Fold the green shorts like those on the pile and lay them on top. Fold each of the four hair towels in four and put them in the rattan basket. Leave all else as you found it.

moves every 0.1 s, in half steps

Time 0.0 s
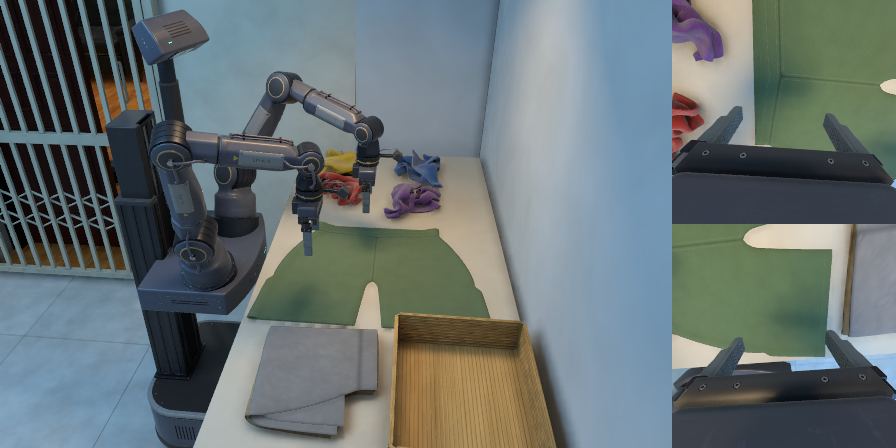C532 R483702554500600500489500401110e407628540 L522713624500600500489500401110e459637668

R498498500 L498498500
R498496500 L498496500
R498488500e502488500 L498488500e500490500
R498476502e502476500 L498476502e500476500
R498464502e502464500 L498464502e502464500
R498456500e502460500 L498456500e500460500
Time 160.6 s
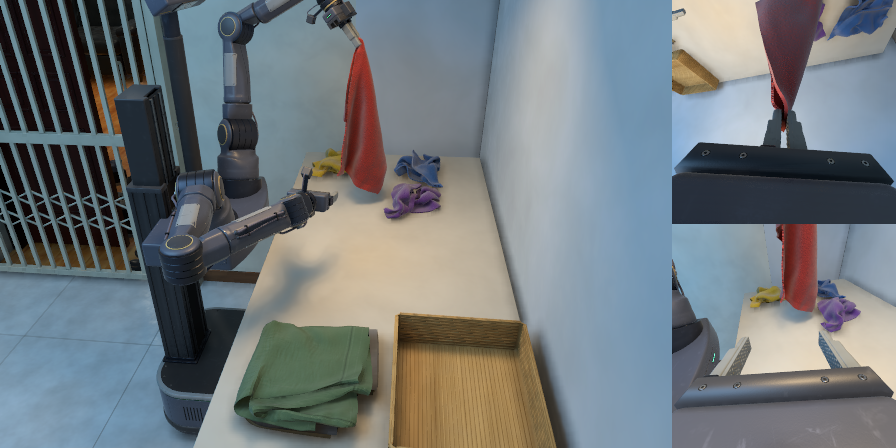C532 R486697612525528593597500474092e414681505 L517610687557577472545499589007e417604719

hold
hold
hold
Le497496492
hold
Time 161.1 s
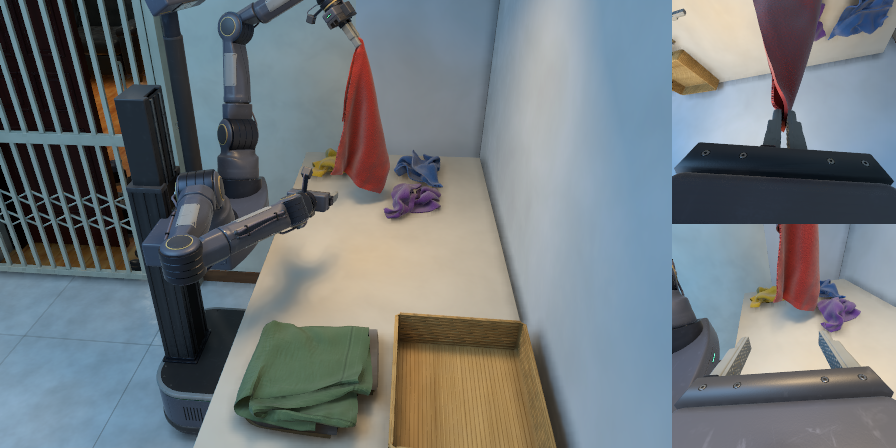C532 R486697612525528593597500474092e414681505 L517610686557577471546499589007e417604719

hold
hold
hold
hold
hold
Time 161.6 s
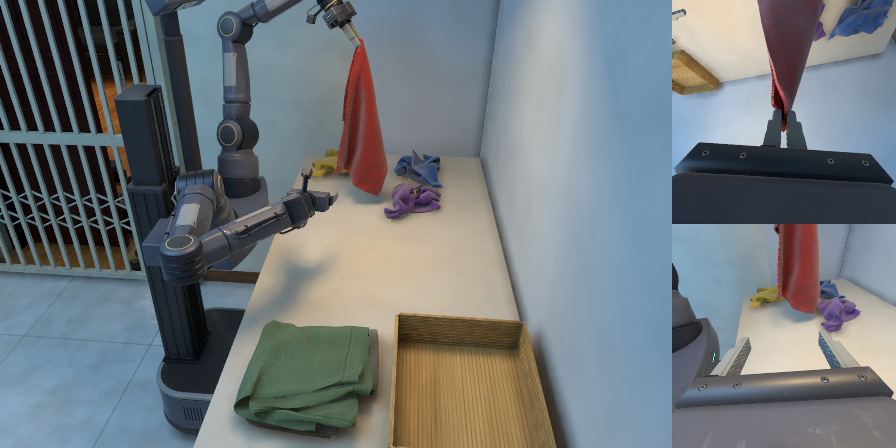C532 R486697612525528593597500474092e414681505 L517610686557577472545499589007e417603718

Le497498492
hold
L498498502
hold
hold
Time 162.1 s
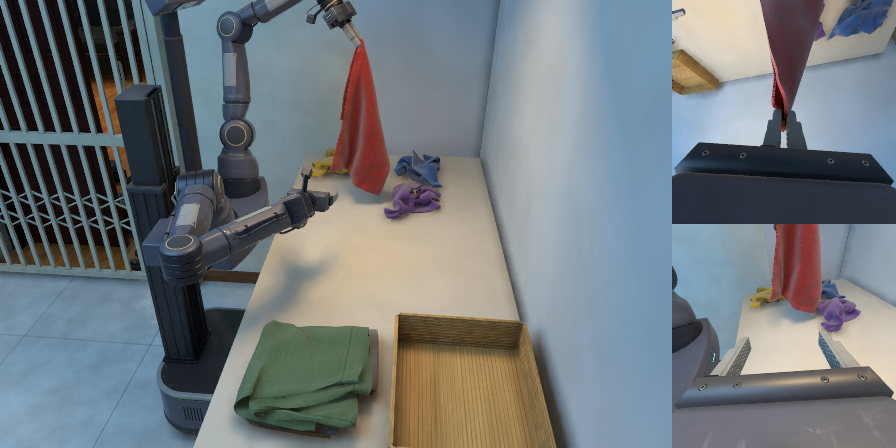C532 R486697612525528593597500474092e414681505 L517610687557577472545499589007e417603718

Le497498492
hold
hold
Le495496489
hold
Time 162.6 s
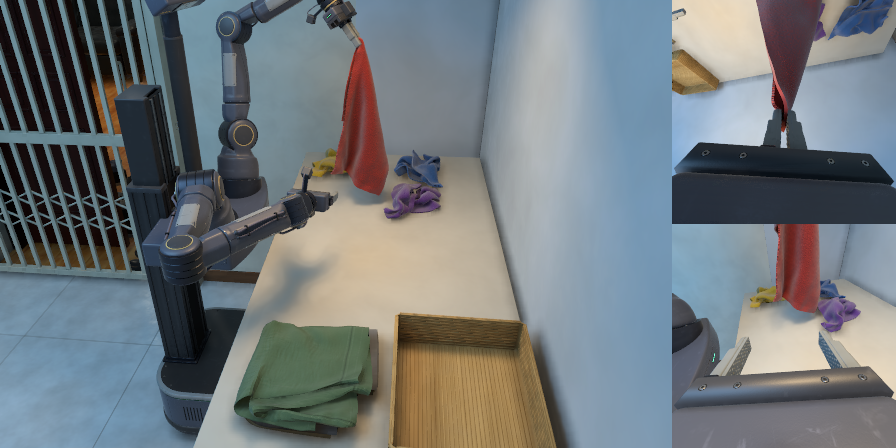C532 R486697612525528593597500474092e414681505 L517610686557577471546499589007e416603716

Le494494485
Le494494481
Le493494475
Le493492469
Le491490459
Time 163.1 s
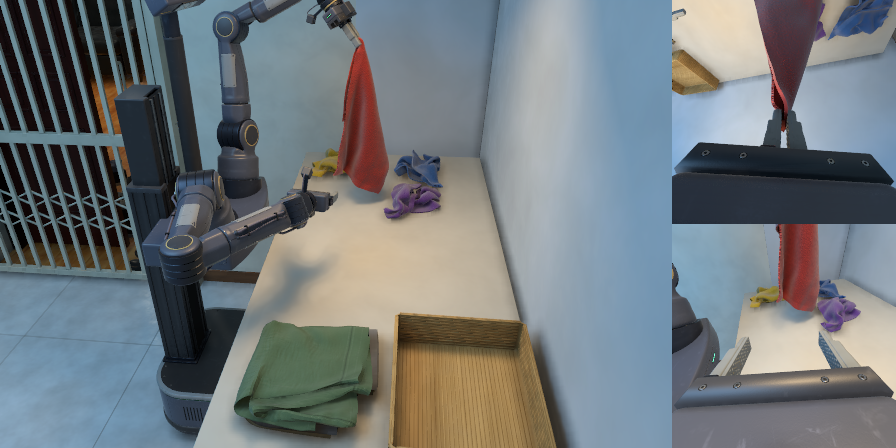C532 R486697612525528593597500474092e414681505 L517610686557577472545499589007e414601711

R496500504500500500497 L496498502500498500500e491488453
R494500515500502500500 L499496510498488498500e489490455
R490500523500504500500 L502494518498480498500
R492498519 L500494516498484498500
L499498510500492500500
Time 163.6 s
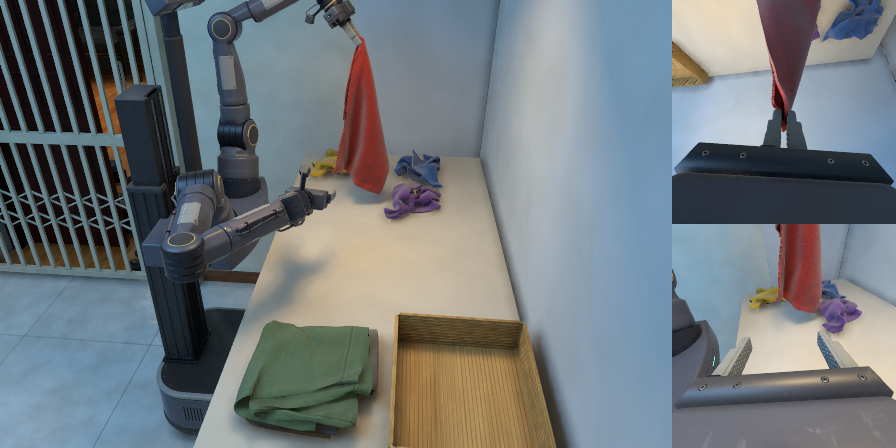C532 R485697615526528592596500473089e415679505 L518610689560576476536500593007e412599701

hold
hold
hold
hold
hold
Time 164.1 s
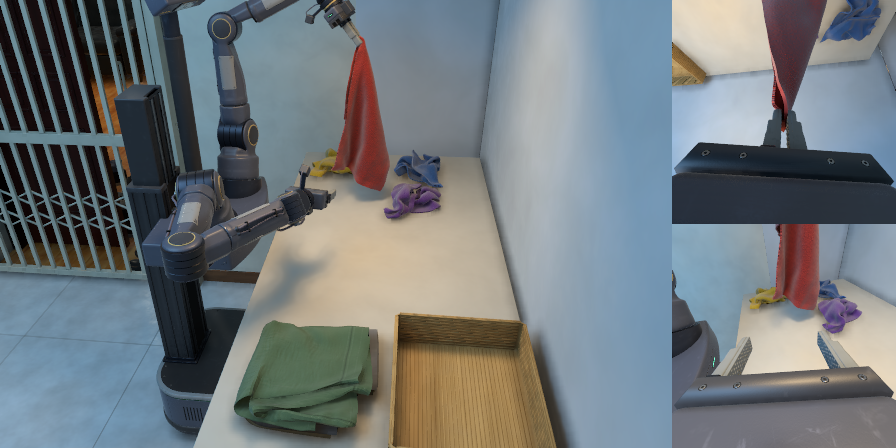C532 R485697615526528592596500473089e415679505 L518610689560577477536500593007e412599701

hold
hold
hold
hold
hold
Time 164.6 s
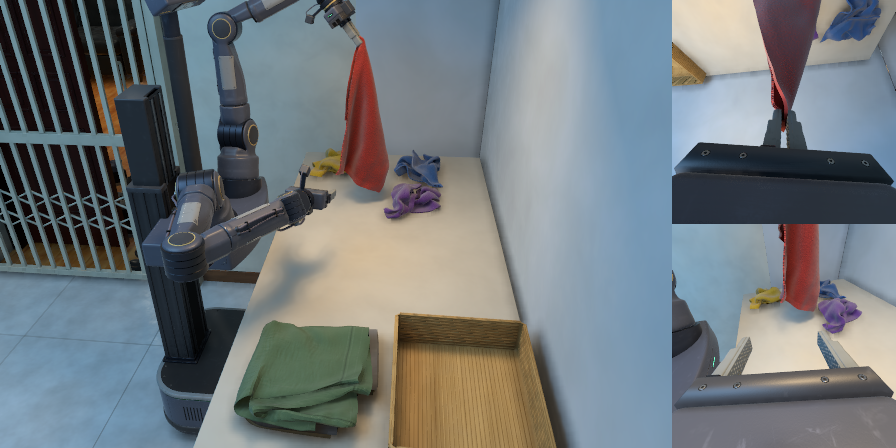C532 R485697615526528592596500473089e415679505 L518610689560577477536500593007e412599701

hold
hold
hold
hold
hold
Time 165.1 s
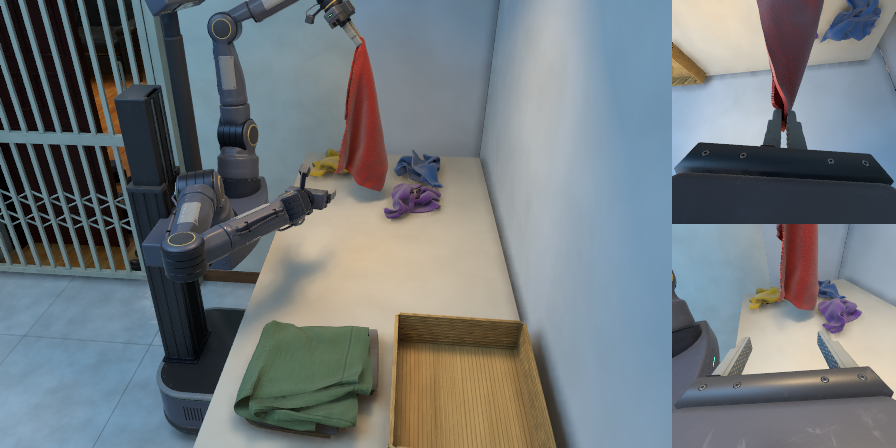C532 R485697615526528592596500473089e415679505 L518610689560577477536500593007e412599701

hold
hold
hold
hold
hold
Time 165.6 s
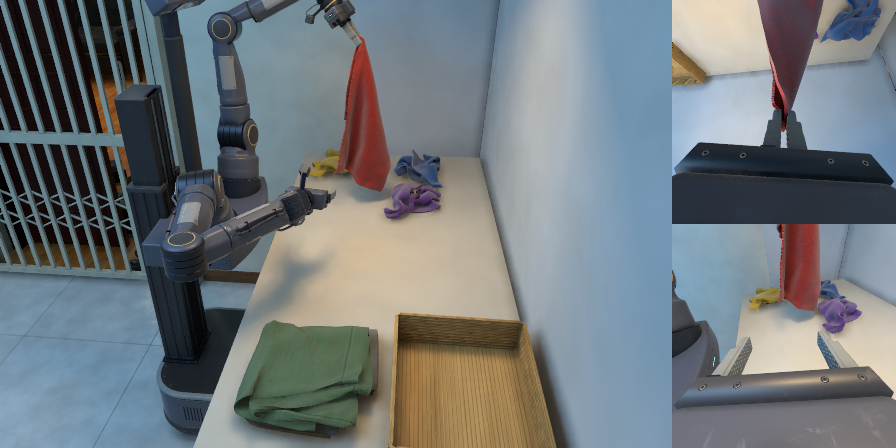C532 R485697615526528592596500473089e415679505 L518610689560577477536500593007e412599701

hold
hold
hold
hold
hold
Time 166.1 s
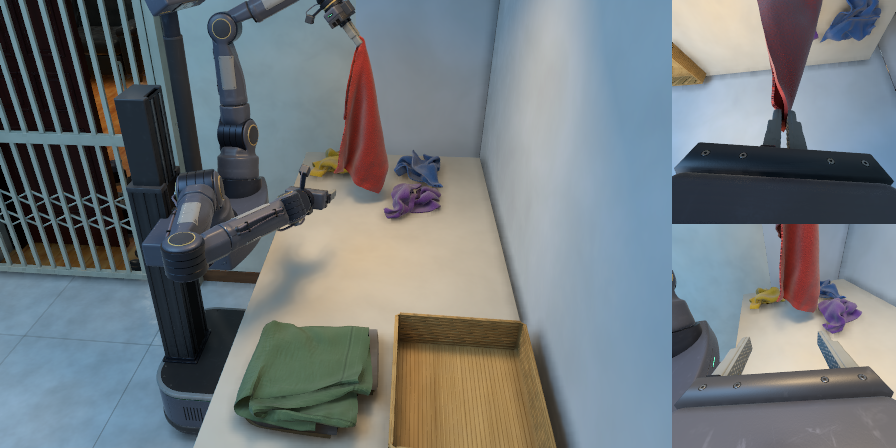C532 R485697615526528592596500473089e415679505 L518610689560577477536500593007e412599701

hold
hold
hold
hold
hold
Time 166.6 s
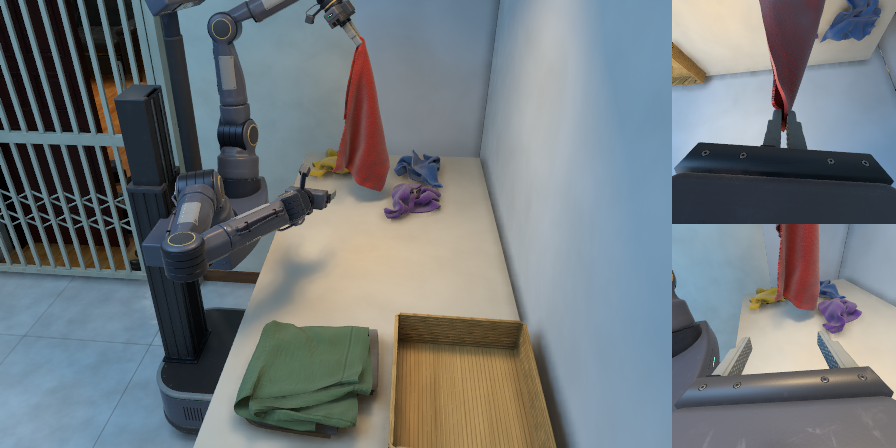C532 R485697615526528592596500473089e415679505 L518610689560577477536500593007e412599701

hold
hold
hold
hold
hold
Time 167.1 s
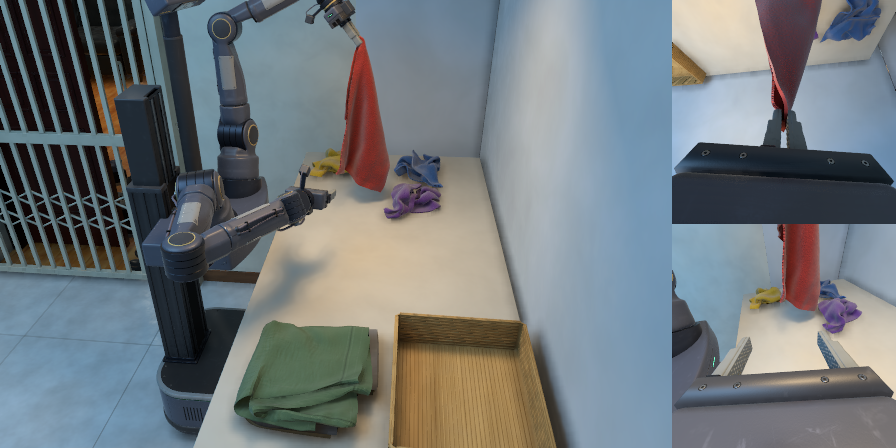C532 R485697615526528592596500473089e415679505 L518610689560577477536500593007e412599701

hold
hold
hold
hold
hold
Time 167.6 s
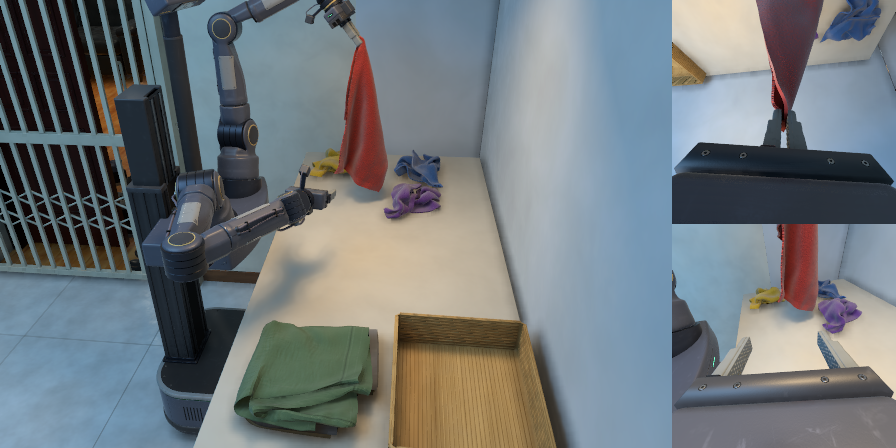C532 R485697615526528592596500473089e415679505 L518610689560577477536500593007e412599701

hold
hold
hold
hold
hold
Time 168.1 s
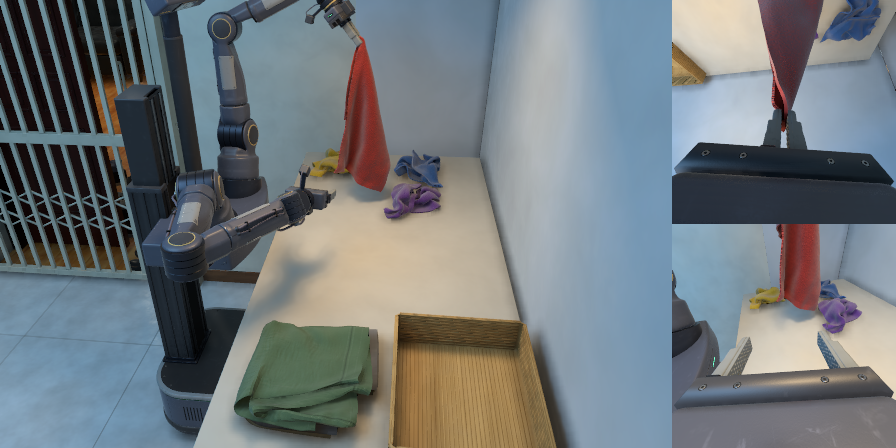C532 R485697615526528592596500473089e415679505 L518610689560577477536500593007e412599701

hold
hold
hold
hold
hold
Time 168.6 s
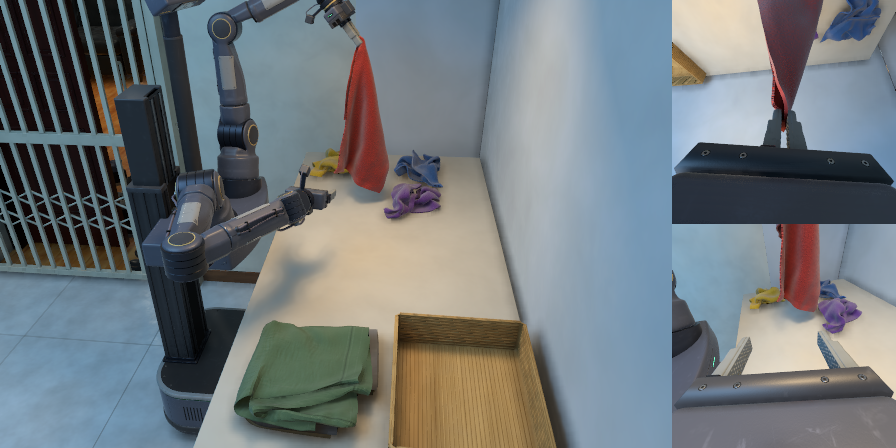C532 R485697615526528592596500473089e415679505 L518610689560577477536500593007e412599701

hold
hold
hold
hold
hold
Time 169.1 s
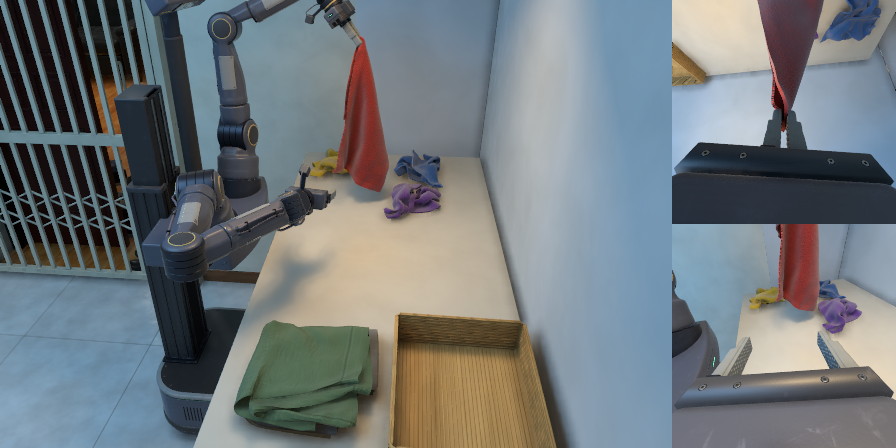C532 R485697615526528592596500473089e415679505 L518610689560577477536500593007e412599701

hold
hold
hold
hold
hold
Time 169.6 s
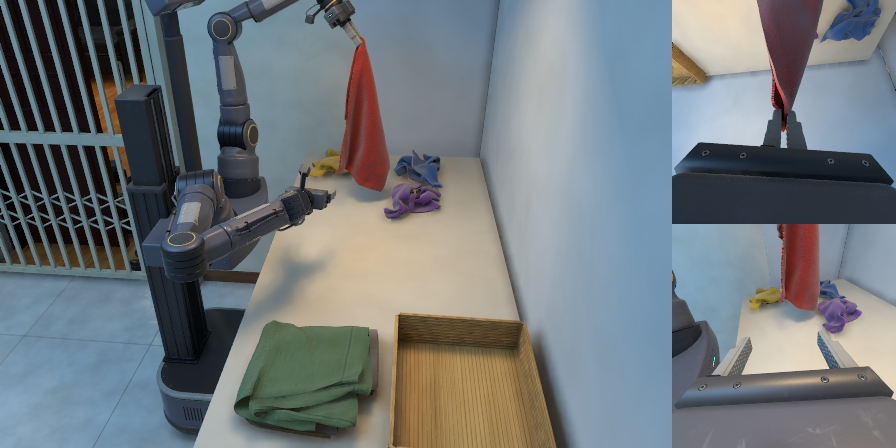C532 R485697615526528592596500473089e415679505 L518610689560577477536500593007e412599701

hold
R499500506500500500495
R500506532
R501512562498502500489
R501516578
